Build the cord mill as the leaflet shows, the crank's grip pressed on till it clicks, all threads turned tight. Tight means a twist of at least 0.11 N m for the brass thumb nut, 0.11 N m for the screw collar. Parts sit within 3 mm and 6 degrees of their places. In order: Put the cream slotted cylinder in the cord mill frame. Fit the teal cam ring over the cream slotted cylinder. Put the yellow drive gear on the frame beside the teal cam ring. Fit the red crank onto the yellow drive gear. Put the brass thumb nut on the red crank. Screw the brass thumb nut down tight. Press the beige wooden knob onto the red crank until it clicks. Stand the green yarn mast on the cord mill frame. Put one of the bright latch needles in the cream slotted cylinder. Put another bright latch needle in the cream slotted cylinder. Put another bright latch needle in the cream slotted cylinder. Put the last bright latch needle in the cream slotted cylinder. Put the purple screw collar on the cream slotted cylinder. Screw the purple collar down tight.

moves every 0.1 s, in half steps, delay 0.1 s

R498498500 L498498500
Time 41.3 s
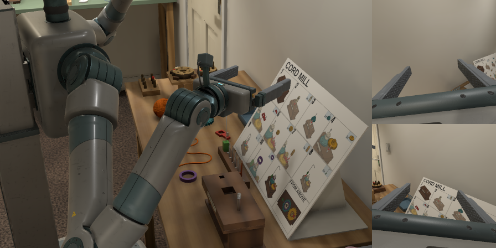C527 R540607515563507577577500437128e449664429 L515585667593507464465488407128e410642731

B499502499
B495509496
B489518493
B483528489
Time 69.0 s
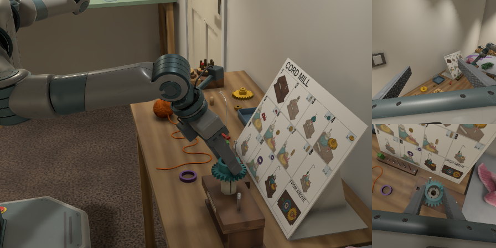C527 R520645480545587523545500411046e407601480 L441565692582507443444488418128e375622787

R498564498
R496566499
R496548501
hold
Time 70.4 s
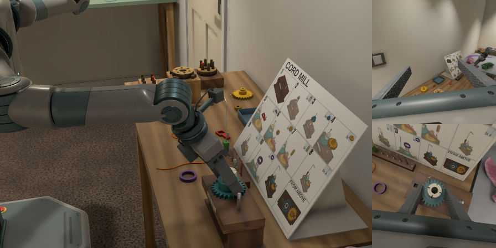C527 R520657479544587523545500411060e406604479 L441565692582507443444488418128e375622787

R498472502
R499444504
R507408515
R517382532500502498500e532456521
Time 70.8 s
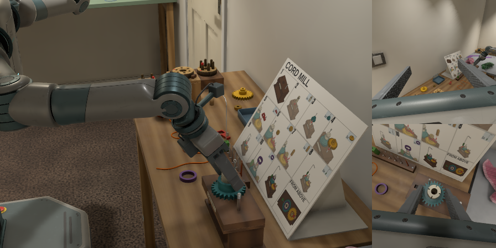C527 R520652479544587523545500411060e406604479 L441565692582507443444488418128e375622787

R533360553502504498500e542442534
R544350570501506496500
R549350585501508496500
R551354599501508496500
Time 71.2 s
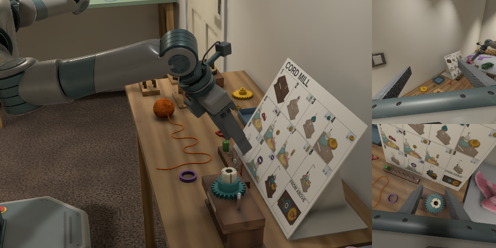C527 R526631487546586523543500410060e412596483 L441565692582507443444488418128e375622787

R550370615501508496500
R548386632501508496500
R543412651501508496500
R540434664501508494500e543458552
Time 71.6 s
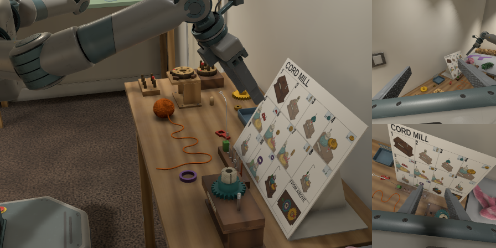C527 R534611505549585521539500408060e420586491 L441565692582507443444488418128e375622787

R535456673501508494500e539462550
R531468675501508496500
R528476678503506495500
R528480680503506495500
